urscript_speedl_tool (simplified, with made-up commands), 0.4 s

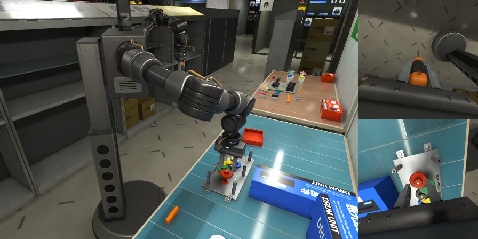R 207 568 706, 0 100 0, -86 0 51, 40. L 19 370 1525, 0 100 0, -53 0 -85, 33. Base. Camera 661, 1 45 89, 100 -2 0

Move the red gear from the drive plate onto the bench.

right: speedl(in_tool([0.000, 0.000, 0.025, 0.00, 0.00, 0.00]), a=5)
right: rq_move(163)
left: speedl(in_tool([0.000, 0.000, 0.000, 0.00, 0.00, 0.00]), a=5)
left: rq_move(252)
set_base([0.000, 0.000, 0.000])
